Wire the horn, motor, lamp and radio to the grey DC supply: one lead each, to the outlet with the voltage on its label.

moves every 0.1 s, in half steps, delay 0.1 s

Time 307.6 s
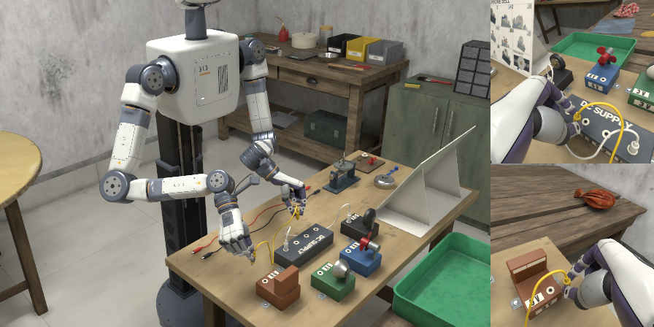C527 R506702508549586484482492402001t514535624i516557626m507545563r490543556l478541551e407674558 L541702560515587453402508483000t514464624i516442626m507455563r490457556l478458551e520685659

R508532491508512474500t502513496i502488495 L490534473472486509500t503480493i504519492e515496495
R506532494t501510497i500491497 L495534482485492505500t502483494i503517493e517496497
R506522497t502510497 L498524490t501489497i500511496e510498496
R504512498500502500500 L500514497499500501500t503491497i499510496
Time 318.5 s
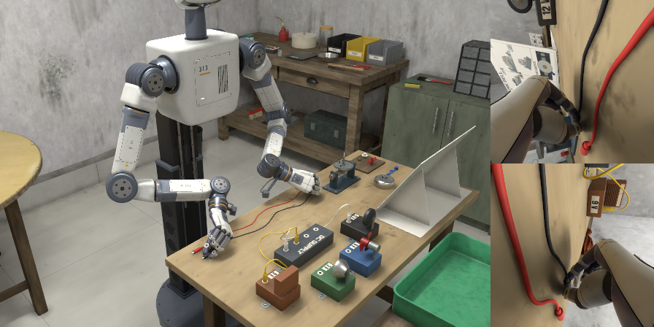C527 R472729548446562443570495429002t513534625i516558627m506543574r490540566l479539560e403680571 L568729641560561552431506572001t513465625i515440627m506457574r490459566l479461560e536677712

Rt503518493i503483492m500500497r500500497l501500497 Lt503483494i503518493m500500497r500500497l500500497
Rt504523491i504478490 Lt503477491i504523489l501500497
R500496500500502497500m500500497r500500497l501501497 L500498500497498503500i504522490m500500497r500500497
R500486500503504491500m500500497r500500497l501500497 L499488501493496504500i504523490m500500497r500500497l501499498
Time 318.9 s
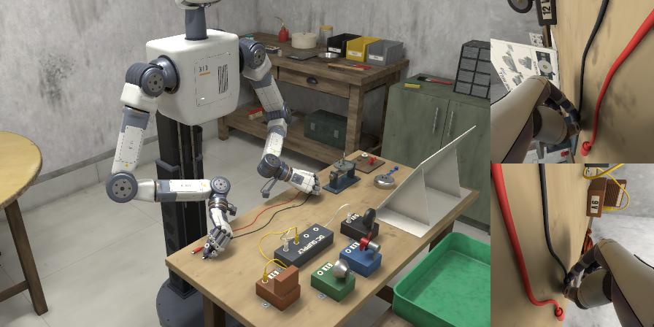C527 R472729547446562443570495429000t514536624i516557625m506544572r490540563l479539557e403680571 L568729641560561552431506572000t513463624i516442626m506457572r490459564l479461557e536677712

R503472497504508484500t503515495i503485494m500500497r500500497l500500498 L496472496485492507500t505479492m500500497l501499498
R503460494507512476500t502509497i502490497m500500497r500500497l500500498 L498448490475488509500t507482493i502519492m500500497r500500497l500500498
R507448490509516467500m500500497r500500497l500500498 L495434476466482512500t507488497i502513496m500500497l500500498
R512442487511520460500m500500497l500501498 L492426462459478514500t507490497i502510496m500500497r500499497l500500498e497506489
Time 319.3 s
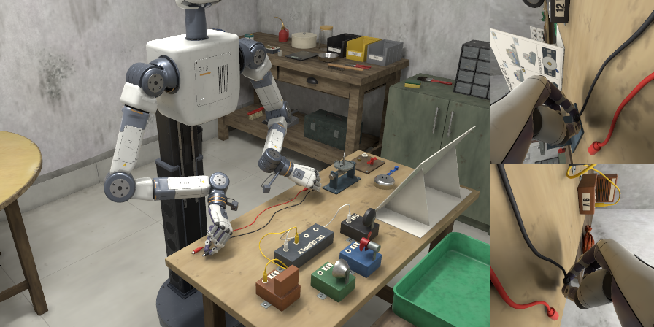C527 R473725547450569447565490425000t514536624i517557626m506544568r490540560l479539554e401679571 L568724640554569548427510568000t511463624i516443626m506456568r490459561l479460555e536677714

R521442481512522456500m500500497r500501498l500501498 L488426447456476514500t505489497i501511496m500500497l500499498
R528446474513522454500 L485430435455478512500m500500497r500499498l500499498
R532452470513522454500t502511497m500501497l500501499e503498494 L480440423456478514500t501488497m500499498r500499498
R536458468513522454500r499501499e508502494 L477448417456478514500
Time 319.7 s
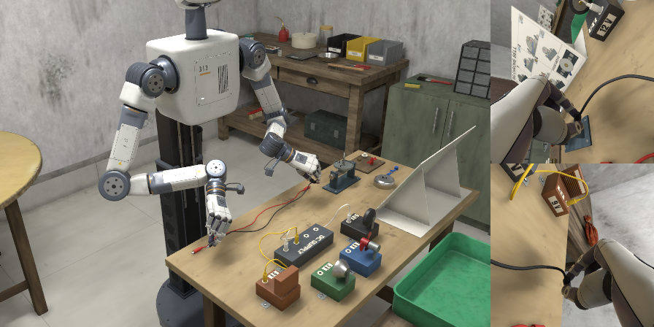C527 R477714544466585460549480415000t514535624i517557626m506544565r491541557l479540552e399678571 L565710629541585532417521551000t515464625i516442626m506456565r490459558l478459552e534679709

R540462464512524453500e514504500 L476456410456478514500
R544466462512524453500e518508504 L475464407456478514500
R549470461512522453500r500502499 L475470404456478514500
R549474461513522454500 L473478404459478514500t502487495i502512496m500500499r499499499l500499500
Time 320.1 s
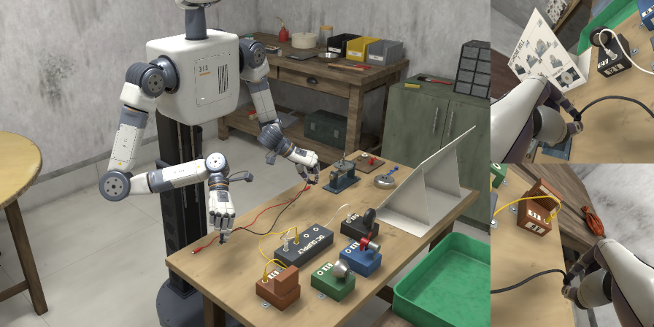C527 R486706538490596472527476407001t514535624i517557626m506545563r490541556l478541551e401679571 L560701611529595510408525530000t515464625i516442626m506455564r490458556l478459551e527686693

R550476459513522454500 L473484404458478512500t501485494i502514495e459510422
R551478458513522454500 L474492403456478514500t502483494i503516494e460506429
R553478459512522453500l500501500 L474502406455478515500t502481493i503518493e456502439
R553478459510522455500 L476508410455478515500t503480493i504520492e459500447
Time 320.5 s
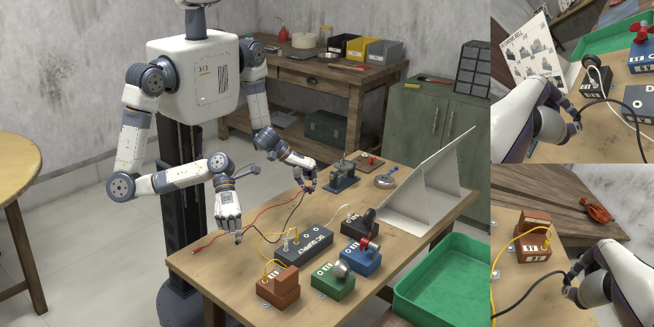C527 R497702530517597481505480402001t514535624i517557626m506545563r490543556l478541551e407682572 L554698590520597485403522508000t514464624i516442626m506455563r489457556l478458551e518688677

R552478461510522455500t502513496i501488496 L476516416454478514500t503478491i504522490e484496459
R550478462513522454500t502511497i501490497 L479526424451476514500e509496473
R546478464512522456500 L485534438454478514500t506479492i500522490e524496487
R540480469509520462500i502490496 L491538455459480514500t508479492e523496497
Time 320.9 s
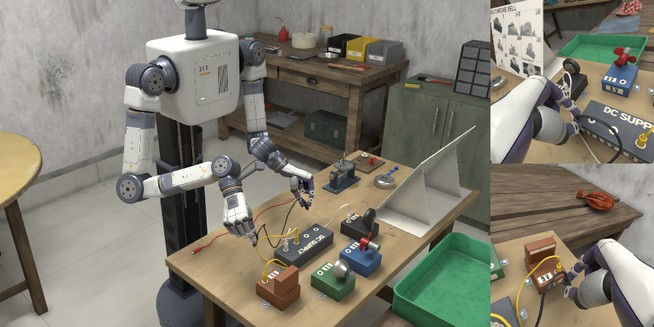C527 R509697522544588485485490402001t514535624i516557626m506545563r490543556l478542551e415684575 L550700572516589458401511487000t511462624i519443626m506455563r489457556l478458551e514688668

R532482475507514473500i502488495 L495536470471484511500e510498501
R526482481i501490496 L495534482483492506500
R518484487 L497524489493498502500t507484495i502515495m500499500
R508492494500500500500 L499512496t506489497i501510497l500500499
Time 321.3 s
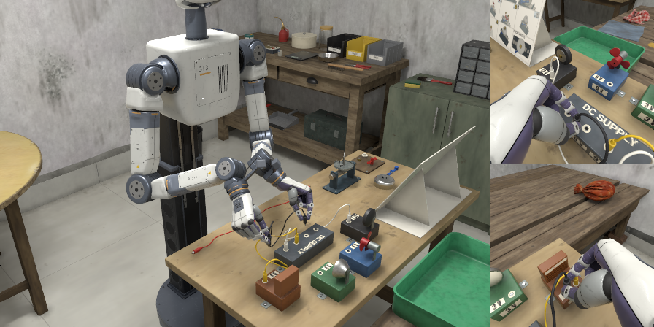C527 R517693517559579484474500403001t514535625i516557625m506545563r490543556l478542551e422685576 L548707564516579441403500475000t512463624i516443625m506455563r489457556l478458551e517687667

R504498499 L500504500i502510497
Li502511496
Ll501500500
hold
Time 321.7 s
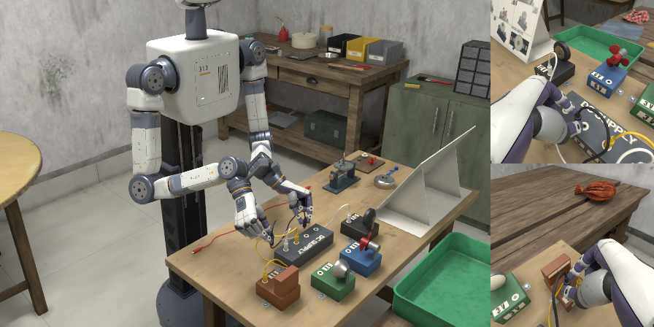C527 R518692516559579484474500403001t514535625i516557625m506545563r490543556l478542551e423685576 L548709563516579440403500475000t515464625i516442626m506455562r489457556l478458550e516687667

L501500499
L503504491501500499500t501489496
L502508483503500494500
L502510480503500494500
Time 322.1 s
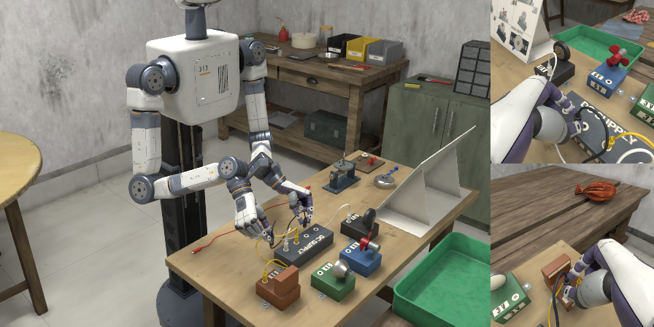C527 R518692516559579484474500403001t514535625i516557625m506545563r490543556l478542551e423685576 L548709563516579441403501475001t516464625i516442626m506455563r489457556l478458550e517687667

L502510480503500494500
L503510486501500496500
L501510493
L501508499
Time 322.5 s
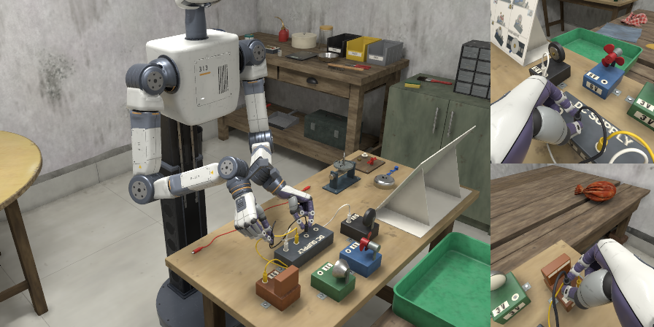C527 R518692516559579484474500403001t514535625i516557625m506545563r490543556l478542551e423685576 L549711559519579442403505475001t515464624i516442626m506455563r489457556l478458550e516686663

L500506500
L500508500501500499500
L500510500
hold
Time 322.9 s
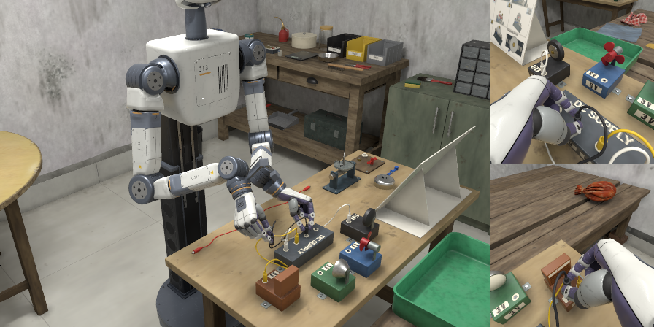C527 R518692516559579484474500403001t514535625i516557625m506545563r490543556l478542551e423685576 L549713559519579442403505475001t515464624i516442626m506455563r489457556l478458550e516686663

Lt501488496i502512496
Rt501511497 Lt500486495i502514495
Lt501484495i503517494
Lt501482494i503519493
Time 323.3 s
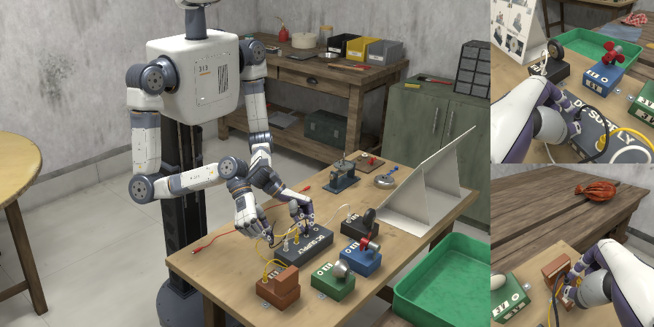C527 R518692516559579484474500403001t514535625i516557625m506545563r490543556l478542551e423685576 L549713559520579442403506475000t515464624i516442626m506455563r489457556l478458550e516686663

Lt502476491i504524490
L501506501t503474489i504526488
L501508501501500499500
L501512501
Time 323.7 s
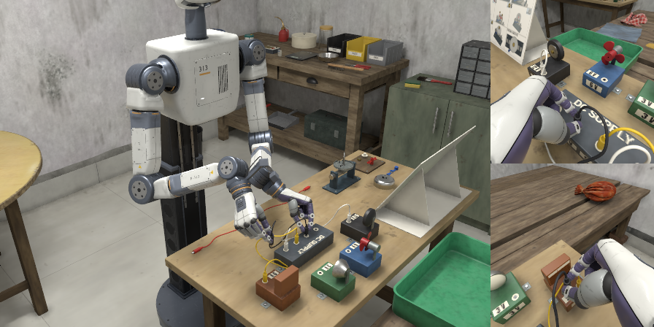C527 R518692516559579484474500403001t514535625i516557625m506545563r490543556l478542551e423685576 L549713559520579442403506475000t514463624i516443626m506455563r489457556l478458550e516686663

L500512500501500496500
L500514500
L501516501503500497500
L501516501503500497500
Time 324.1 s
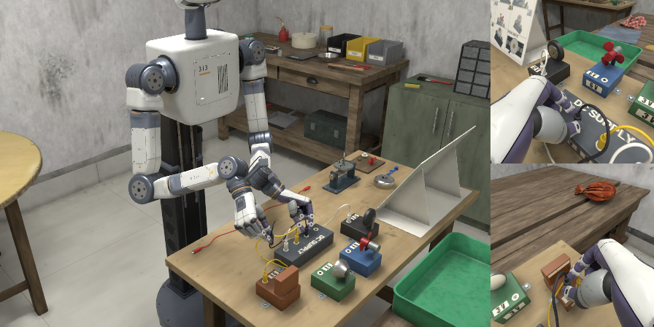C527 R518692516560579484474500403001t514535625i516557625m506545563r490543556l478542551e423685576 L549714559522579442403508475000t515463624i516443626m506455563r489457556l478458550e516686663

L501518501504500496500
L501520501504500496500
L501520501t500475489
L500522500503500497500
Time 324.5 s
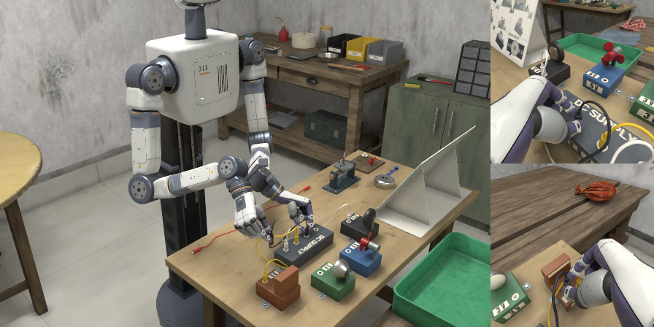C527 R518691516560579484474500403001t514535625i516557625m506545563r490543556l478542551e423685576 L549715559524579443404511475000t517462624i516443626m506455563r489457556l478458550e516686663

L501522501
L501522501504500499500
hold
Lt498476489i505527487
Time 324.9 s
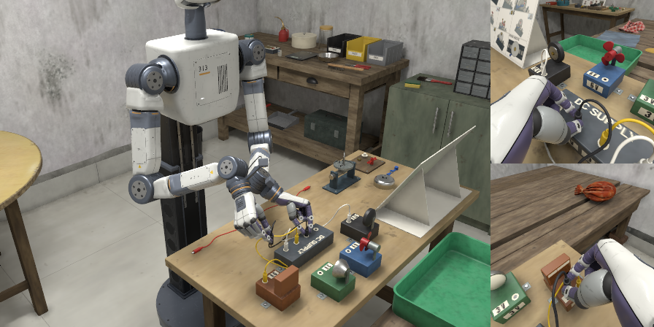C527 R518692516560579484474500403001t514535625i516557625m506545563r490543556l478542551e423685576 L549716559526578443404514476000t517462624i516442626m506455563r489457556l478458550e516687663

hold
hold
L503510500502498504500
L503504500500498508500e507500501
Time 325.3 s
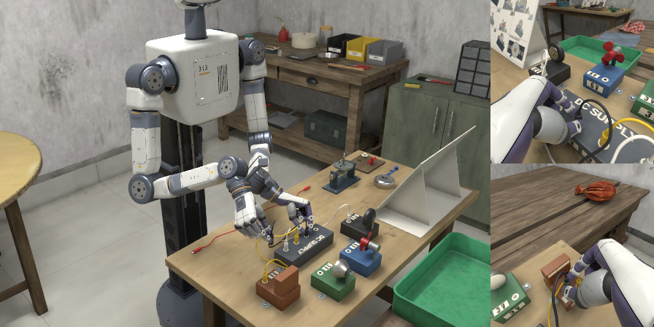C527 R518691516560579484474500403001t514535625i516557625m506545563r490543556l478542551e423685576 L549716559526578443404514476000t517463624i516443626m506455563r489457556l478458550e516687663

L503500500499500510500
L504496498497500509500
L503496500
hold
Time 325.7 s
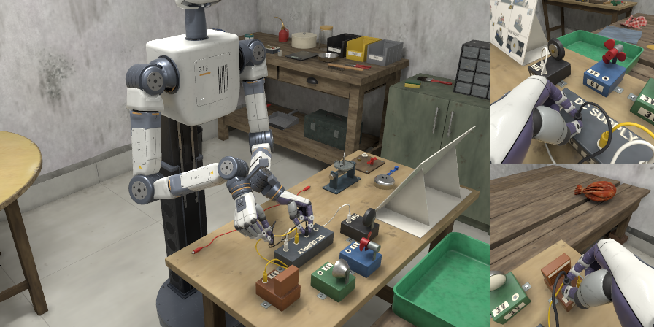C527 R518692516559579484474500403001t514535625i516557625m506545563r490543556l478542551e423685576 L549716559522579443404508475000t515463624i516443626m506455563r489457556l478458550e517687663

hold
hold
Lt501480492i504522490
Lt500492498i501509497
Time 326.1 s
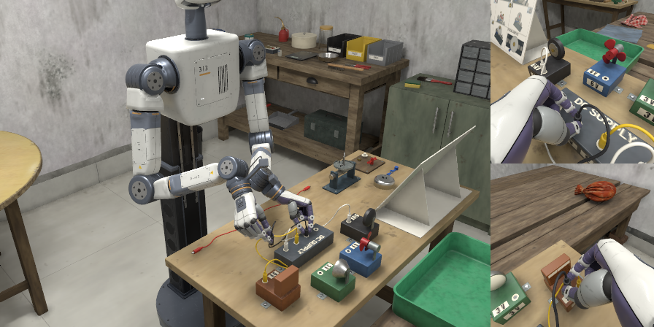C527 R518692516559579484474500403001t514535625i516557625m506545563r490543556l478542551e423685576 L549715559521579443404508475000t513463624i516443626m506455563r489457556l478458550e517687663

Lt501501500i501499500
Lt500503500i500497500
Lt501504500i500495500
Lt501507500i499492500m500500503r500501502l500501501
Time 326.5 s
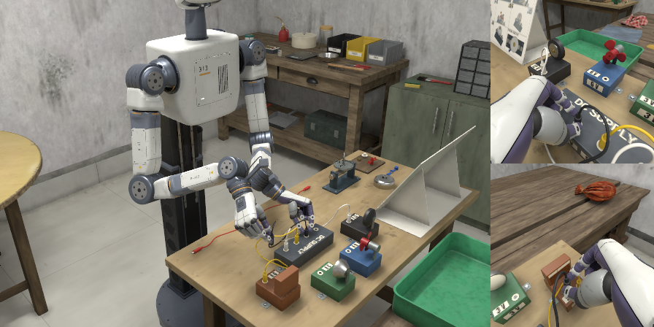C527 R518692516559579484474500403001t514535625i516557625m506545563r490543556l478542551e423685576 L549715559521579442404508475003t513466624i516441626m506455563r489457556l478458550e517687663

Lt502506500i499494500m500502506r500502506l501502505
Lt501503500m500502508r500501504l500502504
Lm500500504r500501507l501502506
Lm500499504
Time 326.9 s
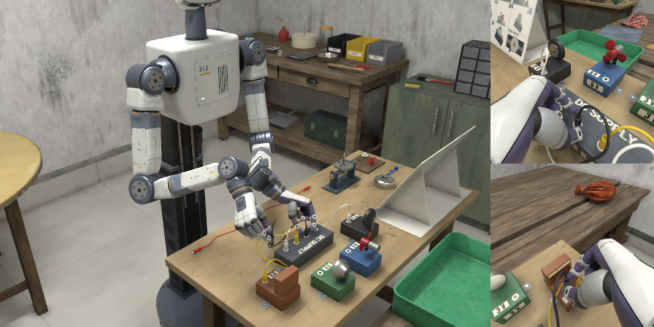C527 R518692516559579484474500403001t514535625i516557625m506545563r490543556l478542551e423685576 L549715559522579442404508475012t515472624i515434626m506456568r490459560l478460554e517687663

Li500501500m500500502r500501504l501500504
L499492504506502500500m500500502l500500502
L497482509510506498500m500500502r500500501
L498466517518510495500
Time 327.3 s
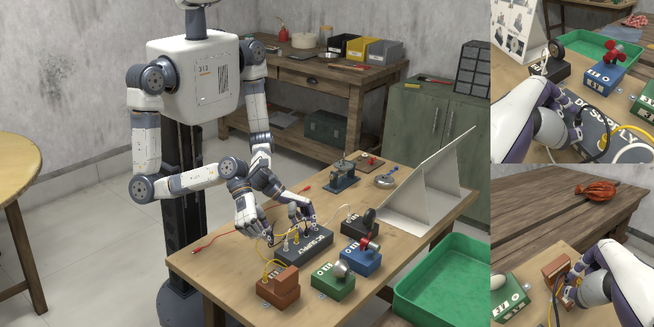C527 R518692516559579484474500403001t514535625i516557625m506545563r490543556l478542551e423685576 L549715559521580443403508475012t515472624i515434626m506456572r490460565l479461559e517687663

L499454527527512492500
L499446544534516491500m500500501
L501446559538518489500
R507502504 L504452573542520488500e537498528
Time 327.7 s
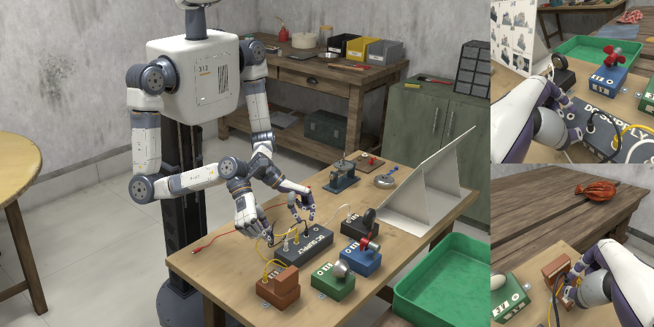C527 R518692516560579484474500403001t514535625i516557625m506545563r490543556l478542551e423685576 L549707565521587456402516485012t515472624i515435626m507456574r490460566l478461559e520686664

R517504508 L507458582542518488500e543496533
R533506515 L509468589542518488500e543496542
R546508519e532496492 L512476595541518489500e538496550
R560508524e539492479 L512486597539518491500e511502561
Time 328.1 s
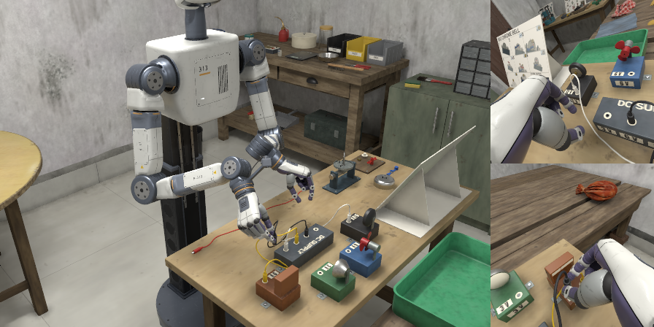C527 R521692517560579484474500403001t514535625i516557625m506545563r490543556l478542551e426685576 L550698582524595479403525504012t515472624i515435626m507456574r490460566l478461559e527686671

R570506528e546488472 L513492599539518491500e479508568
R574504532e550482468 L513500599541518489500e456510574
R576502534e553476462 L513506599541518489500e448506580
R576502534t501513496e556472459 L515512600539516488500e444500585
